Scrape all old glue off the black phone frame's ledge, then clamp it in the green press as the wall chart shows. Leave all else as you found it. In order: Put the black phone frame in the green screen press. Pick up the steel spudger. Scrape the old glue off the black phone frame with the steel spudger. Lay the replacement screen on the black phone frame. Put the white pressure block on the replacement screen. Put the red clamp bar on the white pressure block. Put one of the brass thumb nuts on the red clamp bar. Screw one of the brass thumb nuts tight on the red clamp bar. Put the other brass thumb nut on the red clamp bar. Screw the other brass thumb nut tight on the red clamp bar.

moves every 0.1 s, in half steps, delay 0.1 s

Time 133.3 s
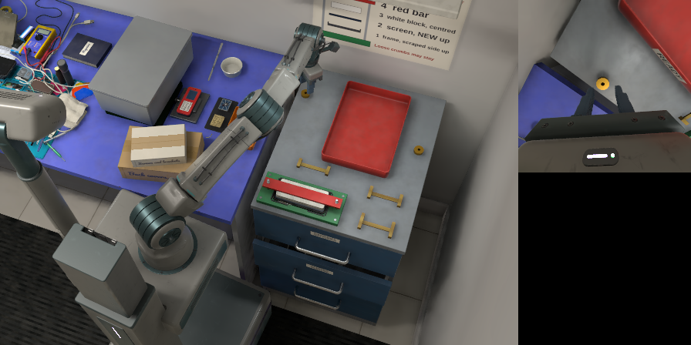C559 R516907572500600500544500410038e483831492

R496540506
R496540504
R498534502
R502526500
R502518500
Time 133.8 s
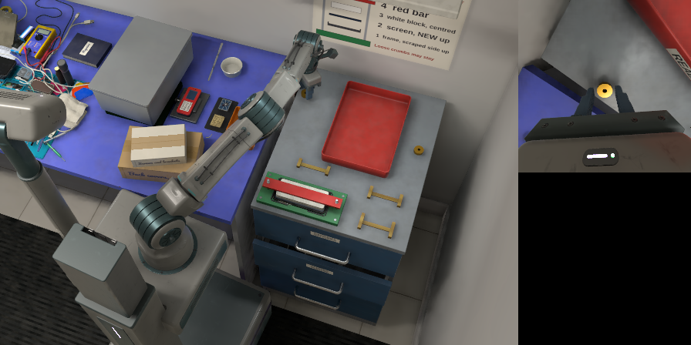C559 R515917573500600500544500410038e484835494

R500514500
hold
hold
R500500500500500500462
hold
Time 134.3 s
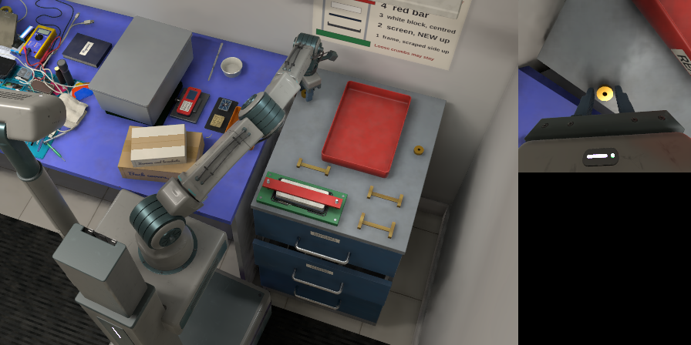C559 R515919573500600500544500410038e484837494

R500502500
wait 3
R500488498
R500472496
R494460480502498500500
R484458458
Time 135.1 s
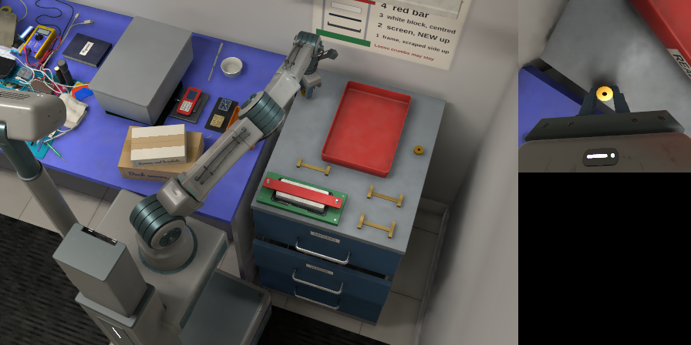C559 R515916573500600500544500410029e484835494

R474460428500496500500e512418428
R468470408498494500500
R466478398500494502500
R464482398500494502500
R464484398498494500500
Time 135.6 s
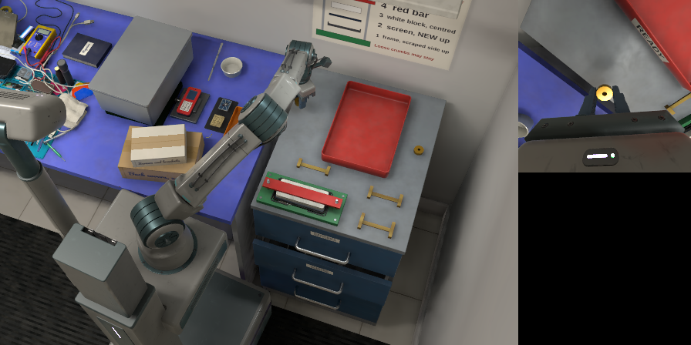C559 R509906553500600501548500412029e485814475

R464486396498494500500
R464486396500494502500
R464486396500494502500
R466488396498494500500
R464490398498494500500
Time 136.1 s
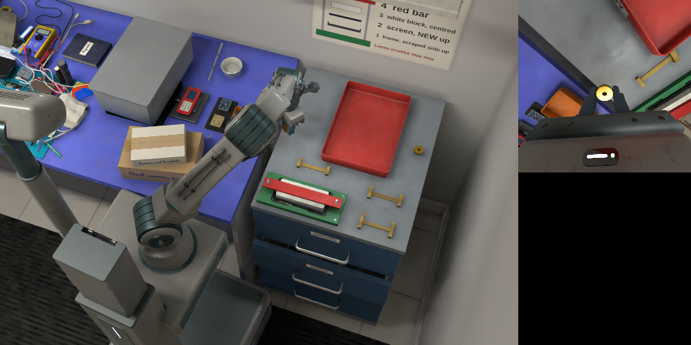C559 R499902525500600501552500415029e479796454

R464492396500494502500
R466494396500494502500e450458430
R466498396500494500500e446462436
R466502400498494500500
R474510424498496500500
